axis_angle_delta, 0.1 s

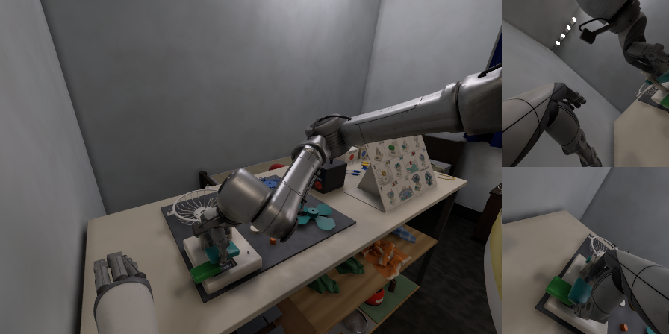R 560 44 100, 0 0 -100, 96 -28 0, 26, tips 14 20 134, 16 76 135, 7 49 67, -11 46 60. L 544 257 157, 81 -3 -59, -56 28 -78, 104, tips 9 10 133, 25 -112 135, 7 -113 135, -11 -113 131. Base. Camera 210 315 507, 60 -69 -39, -76 -65 -1

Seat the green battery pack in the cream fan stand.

right position: -0.2 -0.1 0.5; gripper: 1.1; thumb: 0.3 3.0 -0.8; index: 0.4 -2.8 -0.9; middle: 0.0 -0.1 0.1; ring: 0.0 -0.1 0.0
left position: 0.0 0.0 0.0; rotation: 0.99 -0.11 0.00 0.1; middle: 0.0 0.0 0.0
base: 0.0 0.0 0.0
